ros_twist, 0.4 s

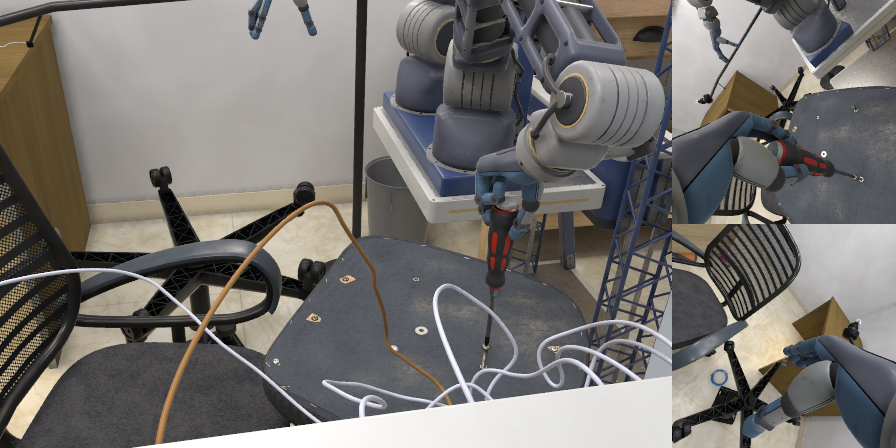R 521 8 951, 0 0 -100, 100 0 0, 81, tips 13 -10 103, 18 89 104, 3 90 105, -11 90 102. L 335 580 881, 2 -4 -100, -30 95 -5, 22, tips 13 -20 104, 20 -54 105, 6 -55 105, -8 -36 47. Camera 651 1224 1289, -16 -84 -51, -98 18 1

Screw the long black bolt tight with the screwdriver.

right_twist: {linear: {x: 0.000, y: 0.000, z: 0.000}, angular: {x: 0.00, y: 0.00, z: 0.00}}
right_gripper: {position: 0.081}
right_thumb: {thumb_x: 0.000, thumb_y: 0.000, thumb_z: 0.000}
right_index: {index_x: 0.000, index_y: 0.000, index_z: 0.000}
right_middle: {middle_x: 0.000, middle_y: 0.000, middle_z: 0.000}
right_ring: {ring_x: 0.000, ring_y: 0.000, ring_z: 0.000}
left_twist: {linear: {x: 0.005, y: -0.001, z: 0.003}, angular: {x: 0.01, y: 0.00, z: 1.83}}
left_gripper: {position: 0.007}
left_thumb: {thumb_x: 0.000, thumb_y: 0.000, thumb_z: 0.000}
left_index: {index_x: 0.000, index_y: 0.000, index_z: 0.000}
left_middle: {middle_x: 0.000, middle_y: 0.000, middle_z: 0.000}
left_ring: {ring_x: 0.000, ring_y: 0.000, ring_z: 0.000}
